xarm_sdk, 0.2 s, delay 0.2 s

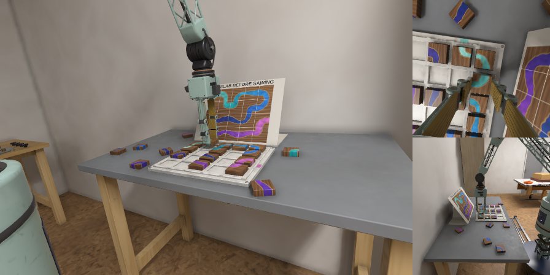R 750 -46 885, 0 0 -100, 100 1 0, 50. Base. Camera 20 -489 1102, 82 52 -25, 51 -86 -11
arm.set_servo_cartesian([749.8, -46.1, 884.6, 180.0, -0.3, 90.4])
arm.set_gripper_position(244)
base.move(0.0, 0.0, 0.0)

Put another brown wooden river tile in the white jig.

arm.set_servo_cartesian([750.7, -45.8, 867.3, 179.9, -0.2, 90.3])
arm.set_gripper_position(198)
